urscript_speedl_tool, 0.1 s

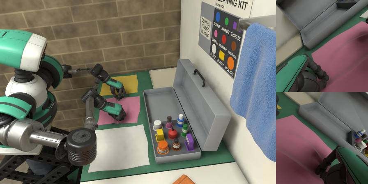R -181 693 807, 0 100 7, 99 -1 14, 0, tips 12 47 119, 22 42 123, 6 61 122, -10 40 58, -21 41 52. L -191 693 1005, 0 100 -7, -100 0 1, 0, tips 13 -40 123, 24 -47 125, 6 -60 124, -10 -40 66, -21 -39 60. Base. Camera 707, -5 55 84, 100 10 0

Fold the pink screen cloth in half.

speedl(in_tool([0.000, 0.000, 0.000, 0.00, 0.00, 0.00]), a=5) # right
rq_move(255) # right
set_thumb([-0.032, -0.280, 0.132]) # right
set_index([0.057, 0.167, 0.091]) # right
set_middle([0.002, 0.117, 0.065]) # right
set_ring([0.008, 0.003, 0.018]) # right
set_little([-0.003, -0.001, 0.010]) # right
speedl(in_tool([0.000, 0.000, 0.000, 0.00, 0.00, 0.00]), a=5) # left
rq_move(255) # left
set_thumb([0.000, 0.000, 0.000]) # left
set_index([0.001, -0.013, -0.001]) # left
set_middle([-0.001, 0.022, -0.009]) # left
set_ring([0.000, 0.000, 0.000]) # left
set_little([0.000, 0.000, 0.000]) # left
set_base([0.000, 0.000, 0.00])
